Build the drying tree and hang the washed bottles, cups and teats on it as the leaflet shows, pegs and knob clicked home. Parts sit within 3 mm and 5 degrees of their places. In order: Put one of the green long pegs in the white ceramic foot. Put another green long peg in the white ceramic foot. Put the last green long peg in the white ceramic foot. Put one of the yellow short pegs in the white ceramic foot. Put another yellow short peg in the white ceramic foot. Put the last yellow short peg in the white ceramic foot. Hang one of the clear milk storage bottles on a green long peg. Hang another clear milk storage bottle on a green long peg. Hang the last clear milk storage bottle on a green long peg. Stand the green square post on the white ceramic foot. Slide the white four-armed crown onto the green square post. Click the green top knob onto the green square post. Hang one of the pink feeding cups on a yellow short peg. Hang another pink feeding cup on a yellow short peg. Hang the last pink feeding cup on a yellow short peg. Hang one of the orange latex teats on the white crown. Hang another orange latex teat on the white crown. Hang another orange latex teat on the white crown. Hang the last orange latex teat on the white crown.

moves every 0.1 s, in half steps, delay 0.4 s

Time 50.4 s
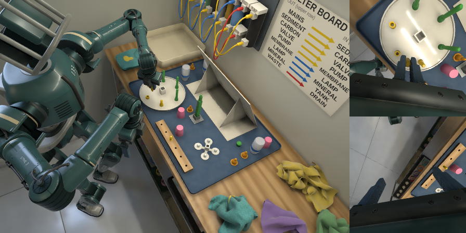C553 R473699364499600500527501596110e433656303 L485730467509597524594499466011e458674524

L495530542502482500500
L498518521
L499506506500498500500
hold
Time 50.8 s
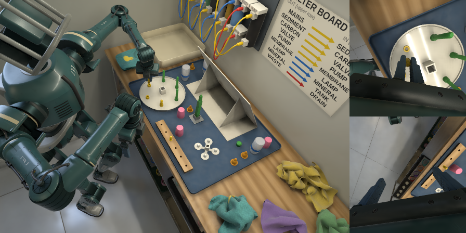C553 R473699364499600500527501596110e433657303 L480736486502597525600500492011e440676535

hold
L502510500
L504520499
L504522499
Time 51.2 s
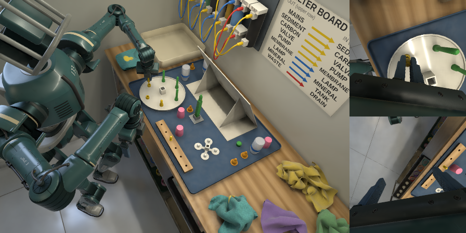C553 R473699364499600500527501596110e433656303 L479740490501597526600500497011e435676537

L502518500
L500518500
L502518500
L502522500
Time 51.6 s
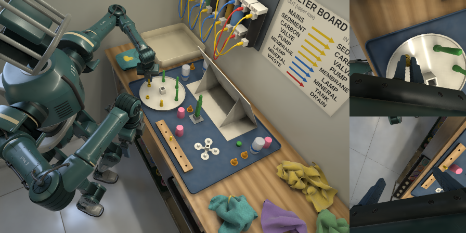C553 R473699364499600500527501596110e433656303 L480742490501597526600500497011e436677537

L502524500
L502524500
L502524500
hold
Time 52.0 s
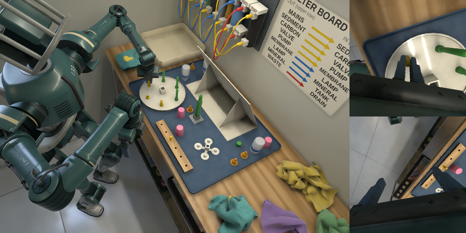C553 R473699364499600500527501596110e433656303 L480745490501596527600500497011e437677536

hold
L502516500
L502506500496500501513
hold
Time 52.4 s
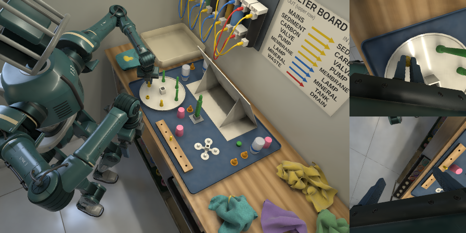C553 R473699364500600500527500596110e434656303 L480746490501596527600499498011e437677536

hold
hold
hold
L500498500
hold
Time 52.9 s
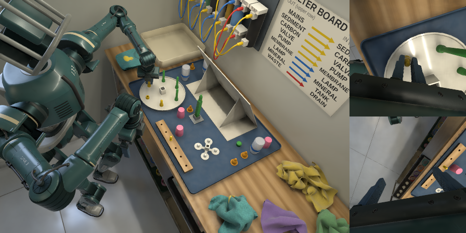C553 R474699364499600500527501596110e433657303 L480747490501597526600500498020e437677536

hold
hold
L500480500
L503458495500502498500
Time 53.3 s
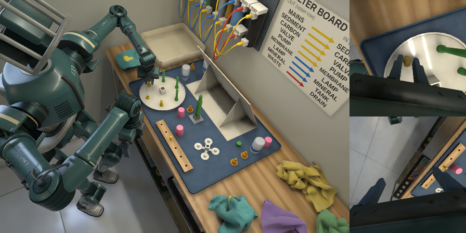C553 R474699364499600500527501596110e433656303 L480747490501597525600500498024e437677536

L509444477498514498500
L519442455494526501506
L528456431492532502500
Re500500500 L533478415494534501500e576492463
L536492408494536501500
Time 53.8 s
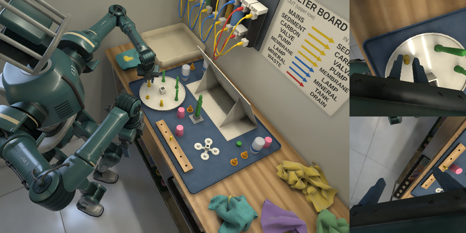C553 R473699364499600500527501596110e433656303 L480742489502597525600499497024e436677537

L535500407493536504500
L535506405493536504500
L535506407493534504500
L533504407492534502500
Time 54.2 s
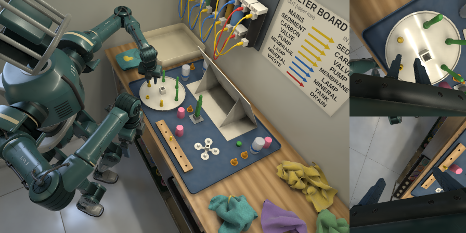C553 R473699364499600499527501596110e434656303 L486733473507598520596499472030e451675529

L533504407493534504500e559496434
L534506409493534504500e555498431
L533504407495536503500e550502428
L533504407495536503500e545504425
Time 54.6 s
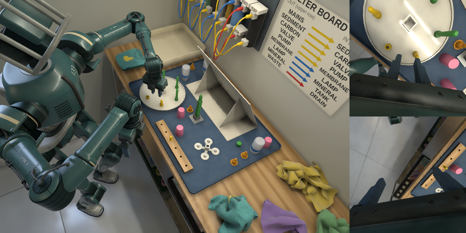C553 R473699364499600499527501596110e434656303 L493733455508599514587500450030e463675519

L534504409493534506500e539502424
L532506409495534505500
L532508409495536505500
L532514411495534505500
